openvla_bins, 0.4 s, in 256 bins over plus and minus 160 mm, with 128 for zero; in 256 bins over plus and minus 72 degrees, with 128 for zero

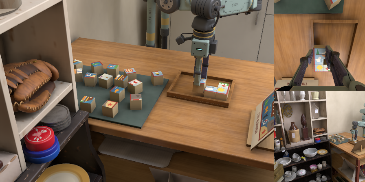R 209 -47 1186, 1 86 51, 35 -48 80, 37. Base. Camera 657, -1 -86 -52

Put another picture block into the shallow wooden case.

129 143 133 128 128 128 69 128 128 128
